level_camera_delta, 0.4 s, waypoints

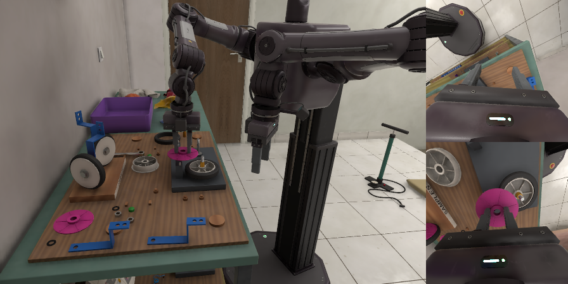R -89 396 847, 0 100 0, 100 0 -2, 30. L 132 347 673, 0 100 0, -43 0 -90, 70. Base. Camera 531, 1 40 92, 100 -2 0

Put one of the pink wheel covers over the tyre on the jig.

R554501512500500500470 L500500500500500500500
